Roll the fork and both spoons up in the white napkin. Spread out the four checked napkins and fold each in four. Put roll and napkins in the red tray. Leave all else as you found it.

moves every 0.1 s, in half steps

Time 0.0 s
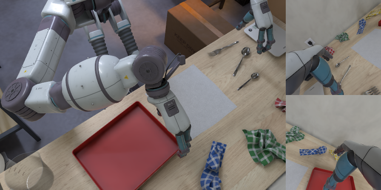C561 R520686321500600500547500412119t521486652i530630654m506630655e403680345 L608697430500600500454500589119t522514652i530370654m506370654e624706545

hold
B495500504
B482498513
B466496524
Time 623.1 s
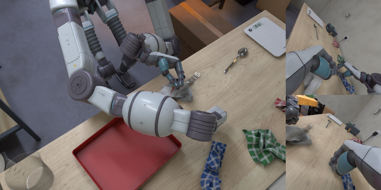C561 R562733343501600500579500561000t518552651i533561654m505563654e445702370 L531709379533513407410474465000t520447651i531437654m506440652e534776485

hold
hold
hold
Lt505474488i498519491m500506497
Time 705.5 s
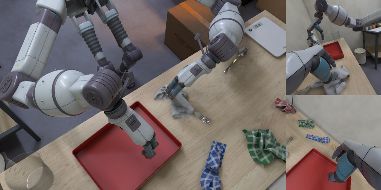C561 R493699316499600500572500431057t521519653i530596655m506596655e383701366 L528722382461592497560527575022t521463653i529421655m506421654e600717502

R482500496
hold
R502500500
hold
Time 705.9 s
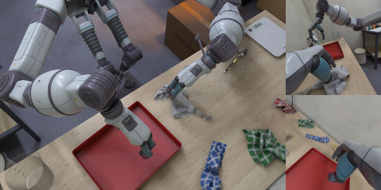C561 R492699316499600500572500431057t521519653i530596655m506596655e380700367 L528722382461592498560527575022t521463653i529421655m506421654e600717502

hold
L498500502
L498498504
L496496504
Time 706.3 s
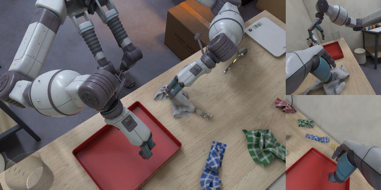C561 R492699316499600500572500431057t521519653i530596655m506596655e380700367 L528722382461592498560527575022t521463653i529421655m506420654e600717502

L496496504
hold
hold
hold
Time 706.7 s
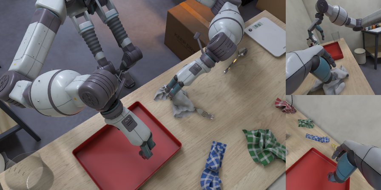C561 R492699316499600500572500431057t521519653i530596655m506596655e380700367 L527721382461592498560527575022t521463653i529421655m506420654e601716502

hold
hold
hold
hold
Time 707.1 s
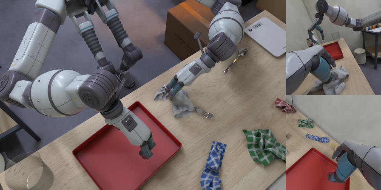C561 R492699316499600500572500431057t521519653i530596655m506596655e380700367 L527721382461592498560527575022t521463653i529421655m506420654e601716502

hold
hold
hold
hold
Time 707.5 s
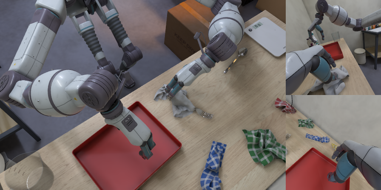C561 R492699316499600500572500431057t521519653i530596655m506596655e380700367 L527721382461592498560527575022t521463653i529421655m506420654e601716502

hold
hold
hold
hold
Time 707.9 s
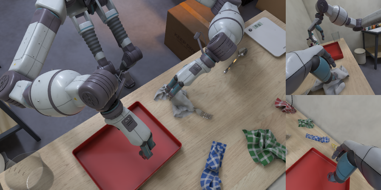C561 R492699316499600500572500431057t521519653i530596655m506596655e380700367 L527721382461592498560527575022t521463653i529421655m506420654e601716502

hold
hold
hold
hold
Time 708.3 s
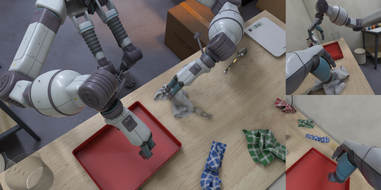C561 R492699316499600500572500431057t521519653i530596655m506596655e380700367 L527721382461592498560527575022t521463653i529421655m506420654e601716502

hold
hold
hold
hold
